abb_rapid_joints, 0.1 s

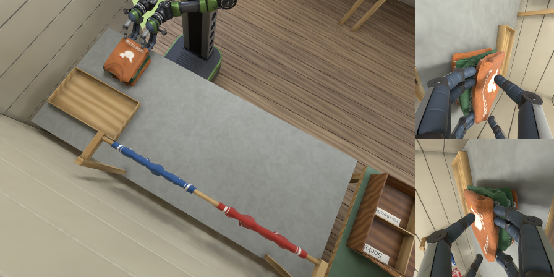R joints -34 -28 103 -121 -41 -56, 456 -121 107, 85 0 -53, -53 1 -85, 32, tips 0 -25 145, 12 24 146, -12 24 146. L joints -57 -15 94 -106 -59 -73, 456 -7 107, 85 0 -53, 53 -2 85, 33, tips 0 26 146, 12 -24 147, -12 -24 146. Torso joints 716. Base. Camera 981 654 1157, -23 -8 -97, -51 86 5
T_ROB_R: MoveAbsJ [-34.3,-27.9,103.3,-121.0,-41.4,-56.3], vmax, fine, tool0;
T_ROB_R: g_MoveTo 32.5;
T_ROB_R: Set_thumb [0.0,-25.5,145.4];
T_ROB_R: Set_index [11.5,24.2,146.4];
T_ROB_R: Set_middle [-11.5,24.1,146.4];
T_ROB_L: MoveAbsJ [-56.9,-14.6,94.1,-106.1,-59.2,-73.5], vmax, fine, tool0;
T_ROB_L: g_MoveTo 32.5;
T_ROB_L: Set_thumb [0.0,25.6,145.7];
T_ROB_L: Set_index [11.5,-24.0,146.7];
T_ROB_L: Set_middle [-11.5,-24.1,146.5];
Set_torso [715.5];
Set_base [0.0,0.0,0.0];

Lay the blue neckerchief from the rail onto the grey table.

T_ROB_R: MoveAbsJ [-34.6,-28.3,103.8,-120.2,-41.4,-56.9], vmax, fine, tool0;
T_ROB_R: g_MoveTo 32.4;
T_ROB_R: Set_thumb [0.0,-24.9,145.5];
T_ROB_R: Set_index [11.5,24.0,146.2];
T_ROB_R: Set_middle [-11.5,24.2,146.3];
T_ROB_L: MoveAbsJ [-57.3,-14.9,94.4,-105.8,-59.5,-73.9], vmax, fine, tool0;
T_ROB_L: Set_thumb [0.0,25.5,145.7];
T_ROB_L: Set_index [11.5,-23.8,146.7];
T_ROB_L: Set_middle [-11.5,-24.1,146.4];
Set_base [0.1,0.2,0.0];
